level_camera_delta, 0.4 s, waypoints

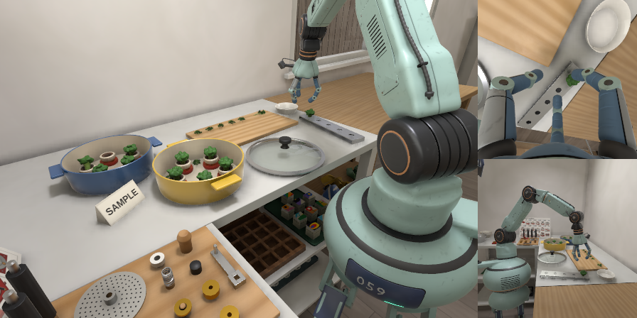R 229 285 991, -3 98 18, 81 -8 58, 53, tips 0 -34 146, 30 17 146, -30 18 147. Base. Camera 395, -2 48 88, 100 4 0

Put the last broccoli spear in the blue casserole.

R549531527501506499501t500500500i499501500m500500500 B500500500
